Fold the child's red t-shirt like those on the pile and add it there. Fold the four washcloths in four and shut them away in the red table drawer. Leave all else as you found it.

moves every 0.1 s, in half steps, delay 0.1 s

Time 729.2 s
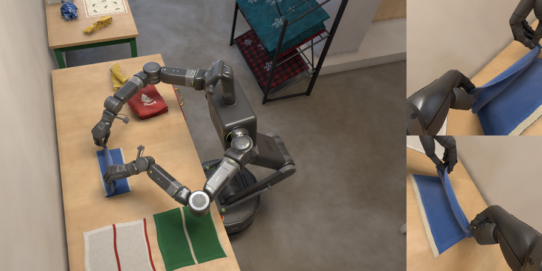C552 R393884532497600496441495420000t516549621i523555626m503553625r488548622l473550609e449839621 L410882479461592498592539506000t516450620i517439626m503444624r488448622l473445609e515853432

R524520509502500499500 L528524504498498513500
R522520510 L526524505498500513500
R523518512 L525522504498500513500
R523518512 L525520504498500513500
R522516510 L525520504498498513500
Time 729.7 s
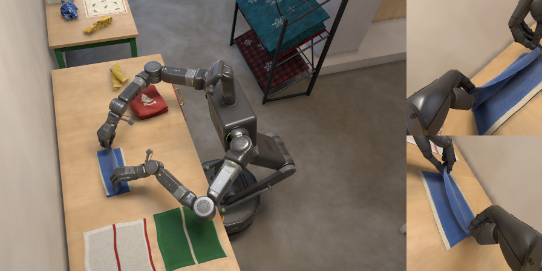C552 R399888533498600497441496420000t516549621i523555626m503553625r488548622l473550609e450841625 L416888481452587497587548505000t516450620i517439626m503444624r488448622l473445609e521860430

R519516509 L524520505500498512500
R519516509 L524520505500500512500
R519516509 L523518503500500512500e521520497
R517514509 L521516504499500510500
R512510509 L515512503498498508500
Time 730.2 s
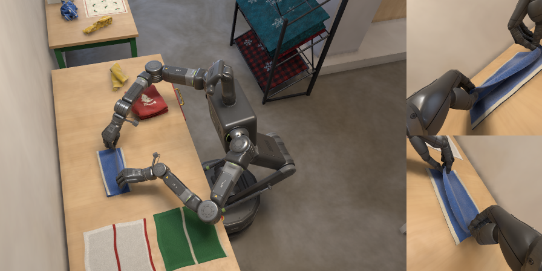C552 R403892535498600497441496420000t516549621i523555626m503553625r488548622l473550609e451843627 L420892482444583497583556505000t516450620i517439626m503444624r488448622l473445609e525865430

R508506507
hold
L502498499501500502500
hold
hold
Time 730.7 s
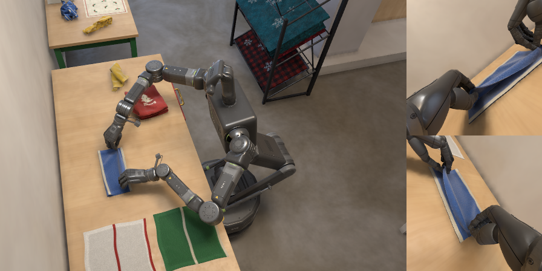C552 R404893535498600497441496420000t516549621i523555626m503553625r488548622l473550609e451843629 L422893483441581497581559505000t516450620i517439626m503444624r488448622l473445609e527867430

hold
R506498503502500499500 L509498499
R512498505503500498500e499490498 L516498500499500503500
R517498506505500497500 L519498501499498505500
R517496506505500497500 L517498502500498507500
L513500502
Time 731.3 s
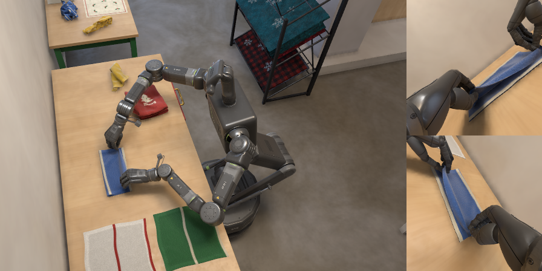C552 R406893535499600498441498420000t516549621i523555626m503553625r488548622l473550609e451842629 L424893483440580497580560505000t516450620i517439626m503444624r488448622l473445609e528868429

hold
hold
hold
R503500505503500498500t504524486i496480491m502491496r500501500l500501500 L503498498499500498500t503478487i503523491m501508496
R506498506507500496500t502511495i497488495m501496498r500504500l499504500 L503496498t501492496i503515495m501504498r500497500l500497500
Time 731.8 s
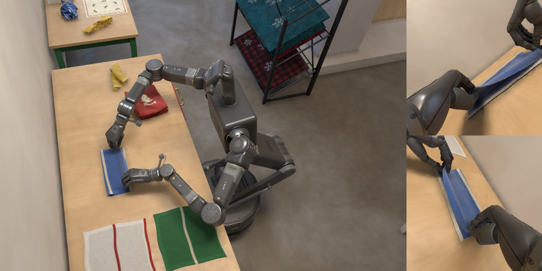C552 R407893536500600500441500419000t516549621i524555626m503553625r488548622l473550609e451841629 L425893484439579496579561505000t517450620i519439626m503444625r488448622l473445609e529869429

R507498508510500494500t500491502i497502499m501505500r500511501l499510500 L505494497501500497500t498510503i502504499m501497500r500492500l500494500
R506496506510500494500t499489503i497501500m500503500r500507500l501506500 L506496499501500497500t495515504i498502499m501496501r500493500l500494500
R504496507509500495500t500480503i498507499m500509500r500508499l500510500 L508494498500500496500t495522504i499496499m500490501r500491500l500493500
R505494504506500494500t499489502i499503500m500503500r500503499l500504500 L510494501t497514503i499498500m500497501r500498500l500497500
R505494504506500494500t499491501i500507500m500507500r500507500l500507500 L514494504500500496500t499509500i500494500m500494500r500494500l500493500
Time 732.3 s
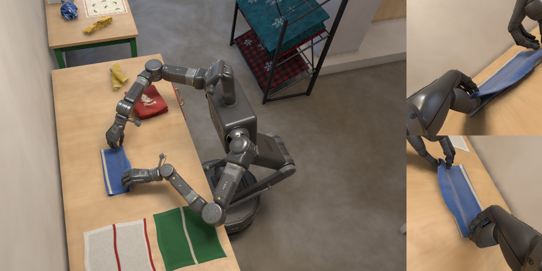C552 R409893537505600507441508420009t515535624i521559625m504559625r488558621l472560609e450840627 L426893483441581496580559505015t515468624i521439625m504438625r488438622l473438609e529867428

R505492504t500498500i500502500m500502500r500504501 L518496503501500495500t500501500i500498500m500499500r500498500l500496500
R505490504503500498500t500494500i500507500m500507500r500508500l500508500 L525494504500500493500t501503500i500494500m500495500r500494500l500493500
R505486504t500499500i500502500m500501500r500502500l500502500 L530492503500500493500t501501500i500498500m500498500r500498500l500497500
R506484506503500498500t500494500i500506500m500506500r500506500l500506500 L531492505499500494500t500504500i500495500m500495500r500494500l500495500
R506482506t500495500i500505500m500505500r500505500l500505500 L528492504500500493500r500496500
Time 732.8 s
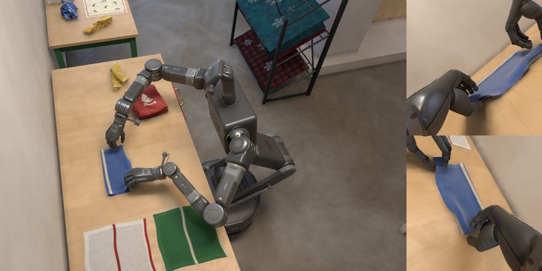C552 R409890539508599510441513420023t515528625i521566625m504566625r488566622l472568610e450838626 L432892484445584497584555505026t515474625i521433625m504433625r488432622l473430609e532865427

R510478508498500501500 L525486504500502488500t500503500
R512472512496500505500t500499500i500501500m500501500r500501500l500501500 L523480503501506481500
R516464516492500507500t500499500i500501500m500501500r500501500l500501500 L521470504500508479500i500499500m500499500l500499500e492454486
R519456517491500505500t500499500 L519464505501508478500t500501500r500499500
R521452520491500505500 L519458505501508478500
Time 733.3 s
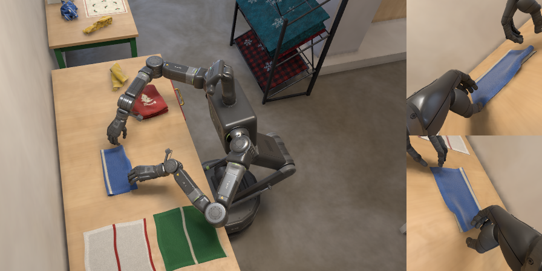C552 R412885541505600507441509420032t515524624i521570625m504570625r488571622l472573610e451837630 L438888485456590499590544502032t515477625i521430625m504429625r488429622l472427609e532860424

R524446521491500505500t500499500i500501500m500501500r500501500l500501500e515478538 L518450503500508477500i500499500l500499500
R528440523492500507500 L516444504499508478500
R528440523492500507500 L515444505500506479500
R519458517 L509462504499504487500
L505482501
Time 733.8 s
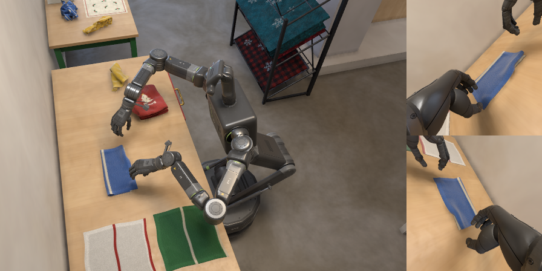C552 R417871546499600500440500420034t515523624i521571625m504571625r488572622l472574610e456832640 L442876486473596501596527497033t515477625i521429625m504429625r487428622l472426609e528847423

hold
hold
hold
B496498500
B485492502
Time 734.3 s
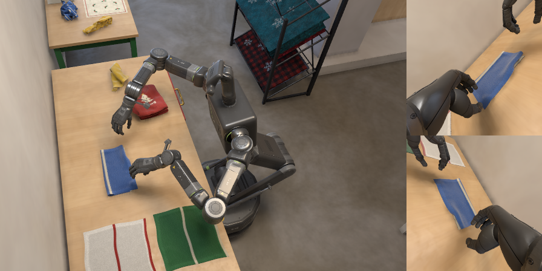C552 R418871546500600501441500420034t515523624i521571625m504571625r488572622l472574610e456831641 L442876486474597501596526496033t515477625i521429625m504429625r487428622l472426609e528847423

B471485503
B460480504
B456478504
L502496503500500500500 B461481504
B475487503
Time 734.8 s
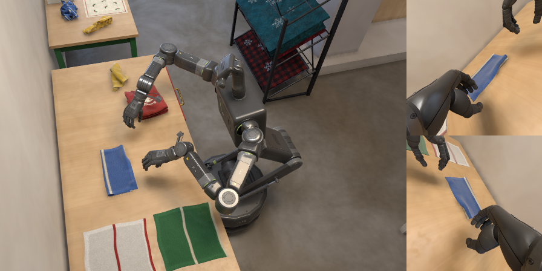C552 R435870560499600500442499419034t515523624i521571625m504571625r488572622l472574610e470831654 L460874500473596500596527498033t515477625i521429625m504429625r487428622l472426609e545847437

hold
L492508491
hold
hold
R508492507498500501500
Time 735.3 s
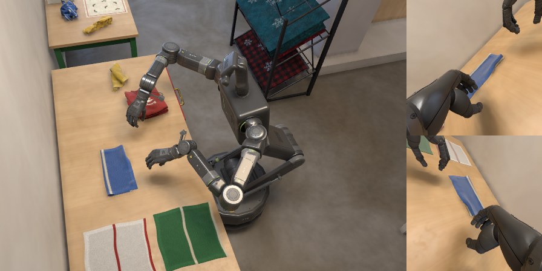C552 R434871560500600501442501419034t515523624i521571625m504571625r488572622l472574610e471832655 L460876500474597501597526498033t515477625i521429625m504429625r487428622l472426609e547847439

hold
hold
R499500498
hold
hold
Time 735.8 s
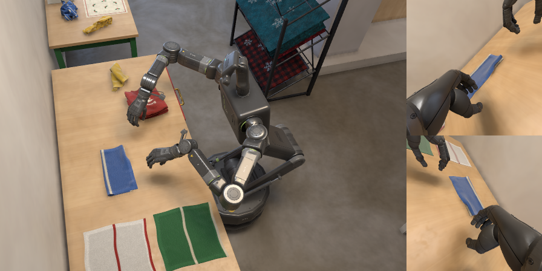C552 R435871561500600500442500419034t515523624i521571625m504571625r488572622l472574610e472832656 L461876501474597500597526498033t515477625i521429625m504429625r487428622l472426609e547847439

hold
R499488519498502501500
R493478539498504501500
R486466564497508502500
R484458579497510502500
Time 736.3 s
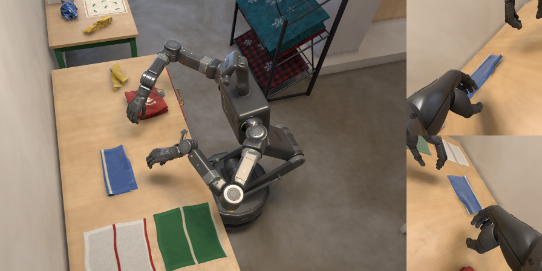C552 R434868565499600499440499420034t515523624i521571625m504571625r488572622l472574610e473831658 L461876501474597500597526498033t515477625i521429625m504429625r487428622l472426609e547847439

R482456592498512504500
R481460594498512504500
R482466592498510504500
R482470592497510502500e545496553
R482474592497510502500e544498548
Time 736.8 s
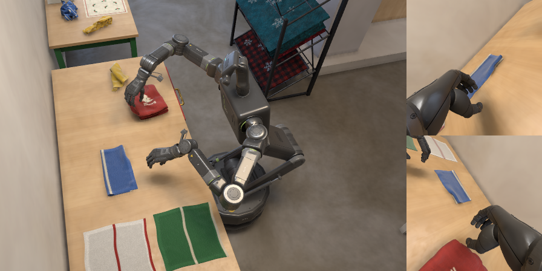C552 R428859589496600496433495426034t515523624i521571625m504571625r488572622l472574610e485831675 L461876501474597500597526498033t515477625i521429625m504429625r487428622l472426609e547847439

R481478594497512502500e545502545
R482484592496512505500e546508543
R483492593496510505500e547508540
R483498598494508506500e556508544
R483502602492508510500
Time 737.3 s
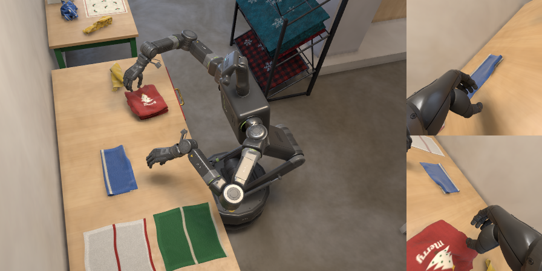C552 R423856613492599493427489433034t515523624i521571625m504571625r488572622l472574610e497832686 L461876501474597500597526498033t515477625i521429625m504429625r487428622l472426609e547847439

R485506609491508512500
R483510614491508512500
R482514617491508512500
R484516611491508512500
R484518604491508512500
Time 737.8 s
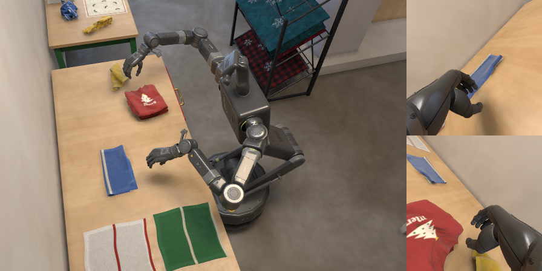C552 R419859637483597486424478439034t515523624i521571625m504571625r488572622l472574610e510834694 L461876501474597500597526498033t515477625i521429625m504429625r487428622l472426609e547847439

R486520599491508512500
R488524586491508512500
R490524573491506512500
R491526556491506512500
R494526541491504512500
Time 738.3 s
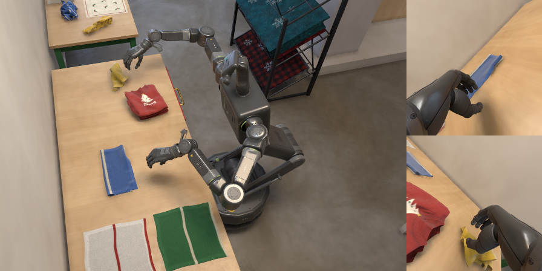C552 R415864659472594479424465446034t515523624i521571625m504571625r488572622l472574610e520835698 L461876501474597500597526498033t515477625i521429625m504429625r487428622l472426609e547847439

R494532529493504511500
R494538525493504511500
R492544521494504510500
R491548517494502510500
R491552512493502511500
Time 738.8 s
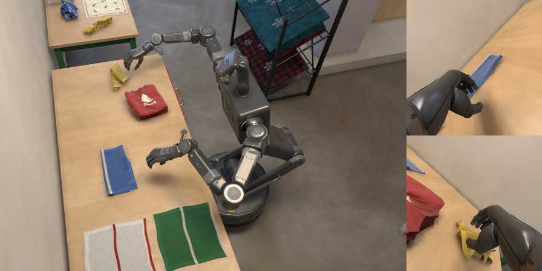C552 R412874666463589475426455451034t515523624i521571625m504571625r488572622l472574610e523835699 L461876501474597500597526498033t515477625i521429625m504429625r487428622l472426609e547847439

R491552508493502511500
R492540507496502509500
R497524502499502505500
R500512500
R501510497499500503500e499514498
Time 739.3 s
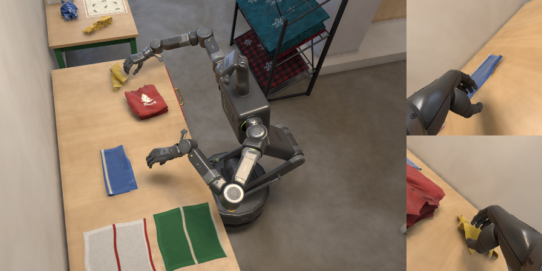C552 R410884668456585472428448454034t515523624i521571625m504571625r488572622l472574610e521836698 L461876501474597500597526498033t515477625i521429625m504429625r487428622l472426609e547847439

R500506496e499518498
Re499512498
R502498499
hold
hold
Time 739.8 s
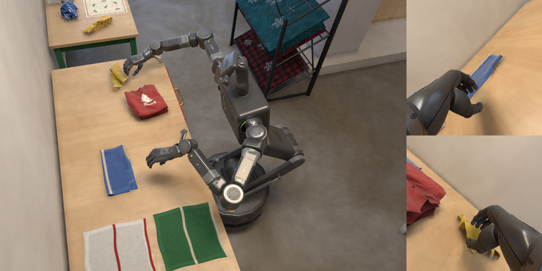C552 R409886668455585471429447454034t515523624i521571625m504571625r488572622l472574610e521838698 L461876501474597500597526498033t515477625i521429625m504429625r487428622l472426609e547847439

R500500500500506500500i500499500m500499500r500499500
R497504499501514502500t500501500m500501500r500498500l500499500
R495510499501524502500t501505499i500497500m500499500
R494514497501530502500t500502500i500498500m500498500r500498500l500498500
R494516497500532500500t500504500i500498500m500498500
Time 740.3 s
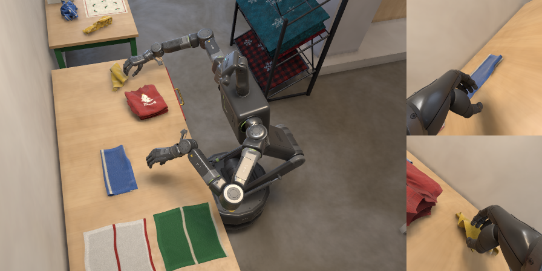C552 R408888668452585477424447462030t515525624i521570625m504571625r488570622l472573610e522839699 L461876501474597500597526498033t515477625i521429625m504429625r487428622l472426609e547847439

R494516497500530500500t501510498i500495499m500497499r500499500l500498500
R491514496499526503500t500501500i500499500m500499500r500499500
R490516494499520503500
R490516494499514503500t499495501m500499500r500499500l500499500
R490518492500506500500m500499500
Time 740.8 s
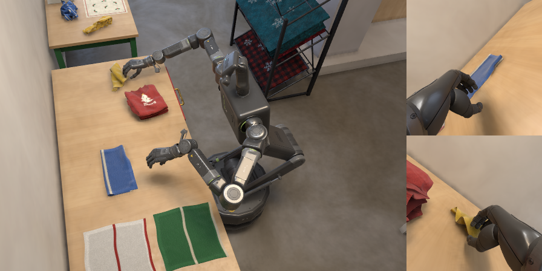C552 R405893668447584488418446480026t515527624i521567625m504569625r488568621l472571610e520838698 L461876501474597500597526498033t515477625i521429625m504429625r487428622l472426609e547847439

R488512491
R484504493
R481500495
R481496495
R485496497
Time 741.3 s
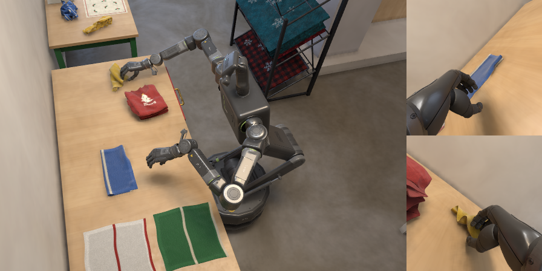C552 R401895666447584488418446481026t515527624i521568625m504568625r488568621l472570610e515838696 L461876501474597500597526498033t515477625i521429625m504429625r487428622l472426609e547847439

R491494501
R497492506
R498488513
R498486517
R498484517
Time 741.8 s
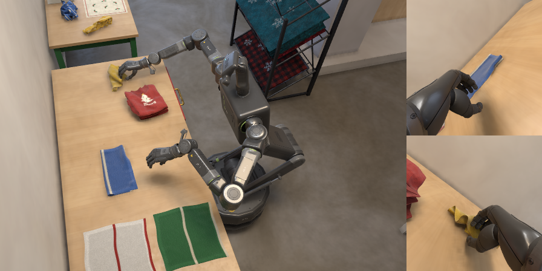C552 R399894668447584488418446481026t515527624i521568625m504568625r488568621l472570610e514838696 L461876501474597500597526498033t515477625i521429625m504429625r487428622l472426609e547847439

R500482516
R499480514
R502482511
R501486506
R502490503
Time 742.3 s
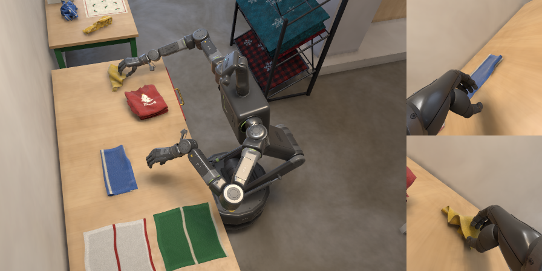C552 R398890672447584488418446481026t515527624i521568625m504568625r488568621l472570610e516838696 L461876501474597500597526498033t515477625i521429625m504429625r487428622l472426609e547847439

hold
hold
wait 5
R507494489499504505500
R512498481499508505500
R518500476500516507500
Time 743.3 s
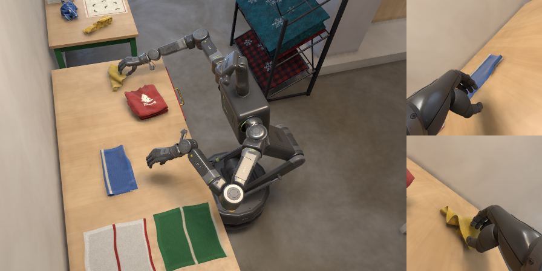C552 R398890672446584488419445481026t515527624i521568625m504568625r488568621l472570610e516838697 L461876501474597500597526498033t515477625i521429625m504429625r487428622l472426609e547847439

R517500474500522507500
R515502478500522507500
R508502486500516507500t500498500i500501500m500501500r500501500l501501500
R499508494500510504500
R492514498t500498500i500501500r500502500l500502500
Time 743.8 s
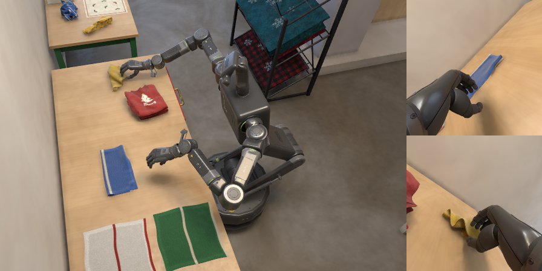C552 R401891667440580496421439495027t515526624i521568625m504568625r488568621l472571610e517838697 L461876501474597500597526498033t515477625i521429625m504429625r487428622l472426609e547847439

R487514501i500501500m500501500
R484508500
R485500502
R487496501
R487496501
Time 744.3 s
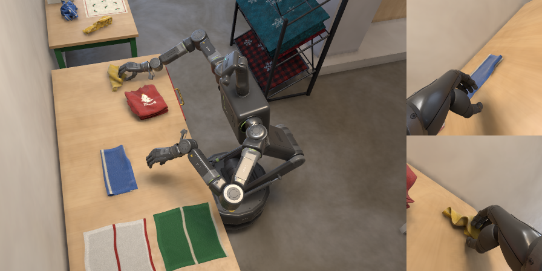C552 R398894667439579497421439495030t515524624i521569625m504569625r488570622l472572610e513839695 L461876501474597500597526498033t515477625i521429625m504429625r487428622l472426609e547847439

R485496502
R488496503
R491496501
hold
R500496500
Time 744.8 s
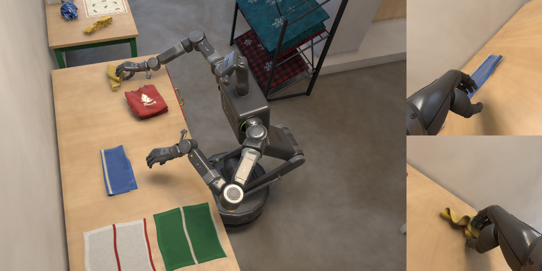C552 R394894668439579497421439495030t515524624i521569625m504569625r488570621l472572610e511839694 L461876501474597500597526498033t515477625i521429625m504429625r487428622l472426609e547847439

hold
hold
hold
R498496504499494503500
R496498509499488503500
R495498515498486501500
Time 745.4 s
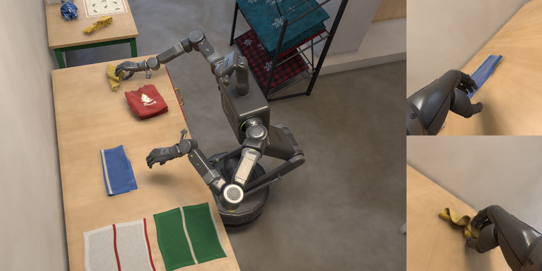C552 R393894669439579495422438492030t515524624i521569625m504569625r488570621l472572610e510840694 L461876501474597500597526498033t515477625i521429625m504429625r487428622l472426609e547847439

R496498514500486500500
R497496511500488500500
R498498508500488500500
R498498508500490500500
R500498507500488500500
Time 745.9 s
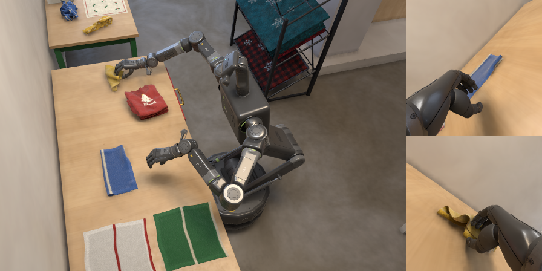C552 R392894671440579489423439485030t515524624i521569625m504569625r488570621l472572610e510841694 L461876501474597500597526498033t515477625i521429625m504429625r487428622l472426609e547847439

R502498503500490500500t500501500r500497500l500497500
R504498502500492500500t501510498i500495499m500498500r500494500l500494500
R504498500t502521494i500489497m500495498
R505496501t503532488i499483495m500491497
R507496500t504530486i499483494m500490497r500497500l501497500
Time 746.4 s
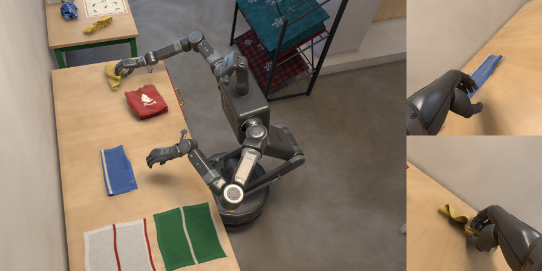C552 R392894673441579485423439480010t516539621i521561623m504566624r488565622l472567610e509841694 L461876501474597500597526498033t515477625i521429625m504429625r487428622l472426609e547847439

R507496500t503520490r500497500l500497500
R507496500t503520490i500485495m500493498r500496500l500496500
R507496500m501493498l500497500
R507496500t503521489i500483494m501492498r500497500l500497500
R507496500m501491498r500497500l500497500
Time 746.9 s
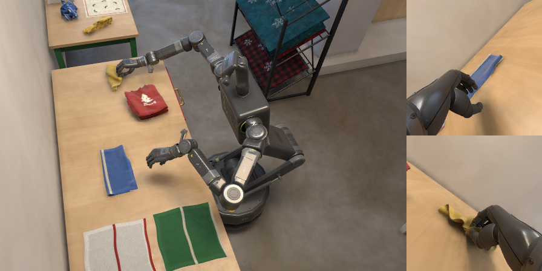C552 R393894673441579485423439480001t517545620i521560624m504562624r488560622l472562610e510840694 L461876501474597500597526498033t515477625i521429625m504429625r487428622l472426609e547847439

Rt503523488i499482493m500491497r500497500
R504498500m500491496l500498500
R504498500t503524487i498481493m500490496r500498500l500498500
Rr500498500
R506496499t503525486i499480492l501498500
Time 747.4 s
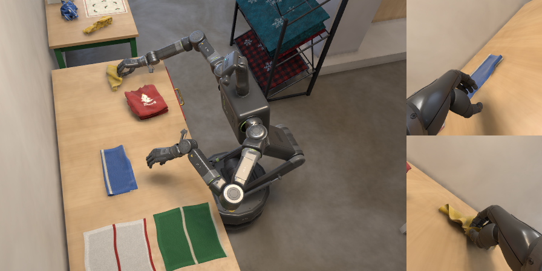C552 R394894673441579485423439480000t516545620i519560625m504560624r488556622l472558610e511840694 L461876501474597500597526498033t515477625i521429625m504429625r487428622l472426609e547847439

Rm501490496r500498500
Ri500480492
Rm501489496
Rt504526486
Ri503479492r500499500l500499500
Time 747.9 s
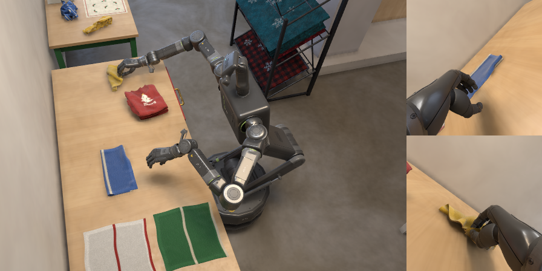C552 R394894673441579485423439480000t515544621i517559625m505560625r488555622l473557610e512840695 L461876501474597500597526498033t515477625i521429625m504429625r487428622l472426609e547847439

Rt505527485
Ri501478491m500488495r500498500l500498500
Rt501528484
Ri491481492m500488495
Rt504527485i491486494r500498500l500499500
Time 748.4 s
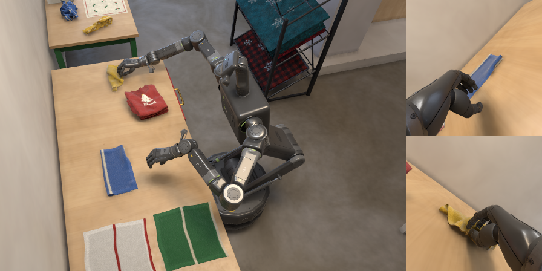C552 R394894673441579485423439480000t516546621i529553624m504559625r488553622l473555610e512840695 L461876501474597500597526498033t515477625i521429625m504429625r487428622l472426609e547847439

hold
Ri494482492m501487495
Rt507527485i495480491m501486494l500499500
Rr500498499
Rl500498500
Rt506528484m501485494
hold
